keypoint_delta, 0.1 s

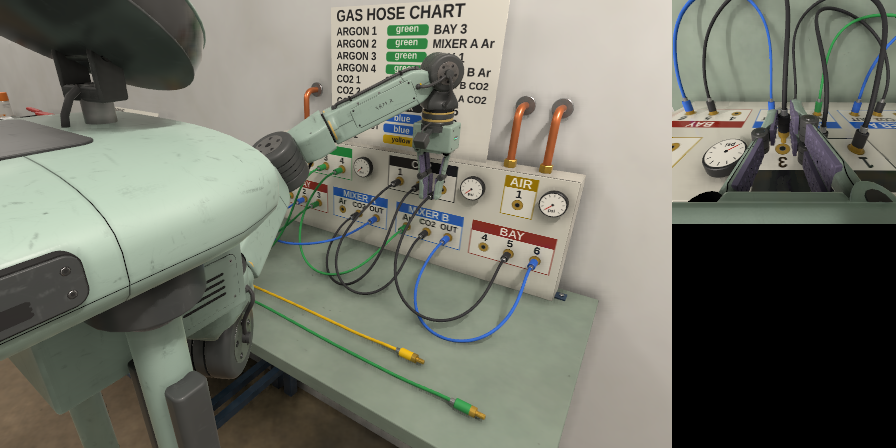R 209 303 859, 2 100 3, -81 0 59, 14. Base. Camera 519, 0 41 91, 100 1 0

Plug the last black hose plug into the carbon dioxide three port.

R504499504489500508512500491 B500500500
